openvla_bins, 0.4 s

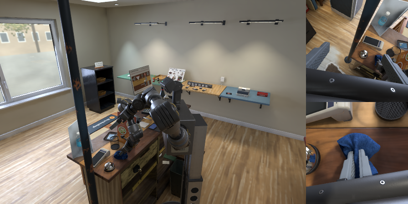R -266 427 1476, -58 66 48, 31 -36 88, 10. L -218 121 1050, -70 58 42, 23 -37 90, 110. Base. Camera 1001, 0 -92 -38

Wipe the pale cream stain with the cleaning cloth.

128 137 132 128 129 128 14 128 128 128 128 128 128 255 128 128 128
